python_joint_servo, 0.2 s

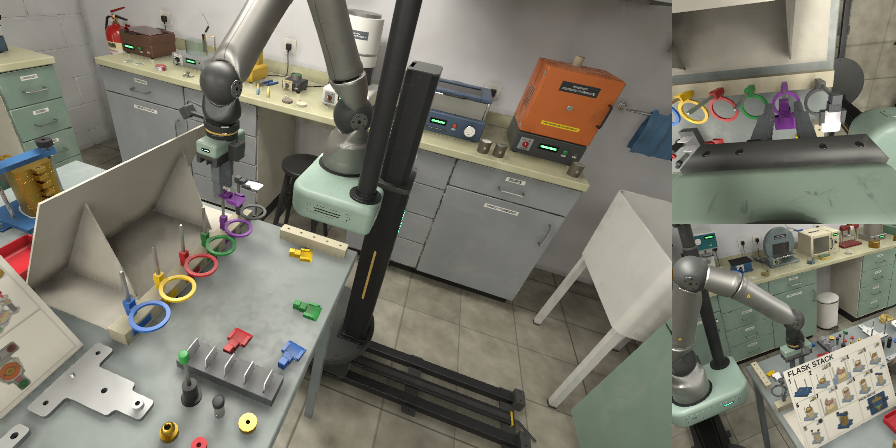R joints -34 20 38 118 -19 46 83, 220 392 163, 4 1 -100, 0 -100 -1, 26. Torso joints 569. Base. Camera -189 986 591, 18 -79 -58, -94 -32 14
arm.servo_j([-0.594, 0.350, 0.655, 2.061, -0.338, 0.810, 1.454])
arm.gripper.move(0.026)
torso.move(0.569)
base.move(0.000, 0.000, 0.000)

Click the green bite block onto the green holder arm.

arm.servo_j([-0.611, 0.290, 0.693, 2.033, -0.273, 0.892, 1.457])
